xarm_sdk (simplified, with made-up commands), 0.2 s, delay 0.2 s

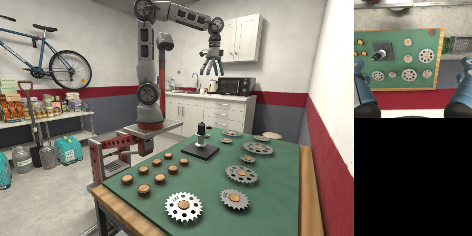R 587 212 375, 0 0 -100, 0 100 0, 126, tips 18 -96 132, 18 97 132, -18 97 132, -18 -97 132. Camera 994 -657 359, -59 77 -24, 80 61 1
arm.set_servo_cartesian([587.1, 212.2, 374.8, 179.9, 0.0, -180.0])
arm.set_gripper_position(850)
arm.move_thumb(18.4, -96.2, 131.5)
arm.move_index(18.4, 96.6, 132.3)
arm.move_middle(-18.4, 96.6, 132.3)
arm.move_ring(-18.4, -96.6, 132.3)

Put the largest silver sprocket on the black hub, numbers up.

arm.set_servo_cartesian([614.1, 153.3, 326.2, 180.0, 0.0, -180.0])
arm.move_thumb(18.4, -83.4, 140.5)
arm.move_index(18.4, 84.0, 140.3)
arm.move_middle(-18.4, 84.0, 140.3)
arm.move_ring(-18.4, -84.0, 140.4)
